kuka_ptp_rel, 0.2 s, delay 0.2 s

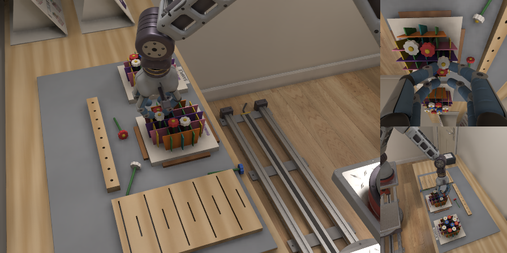R joints 38 33 104 -22 37 -21, 699 -406 116, -2 -27 -96, 100 0 -2, 17, tips 19 -16 147, 18 17 146, -18 15 146, -18 -15 146. Torso joints 438. Base. Camera 862 333 777, -23 -68 -70, -95 32 0

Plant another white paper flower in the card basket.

PTP_REL {A1 0.00, A2 0.08, A3 0.04, A4 -0.06, A5 -0.12, A6 0.08}
GRIP(14.4)
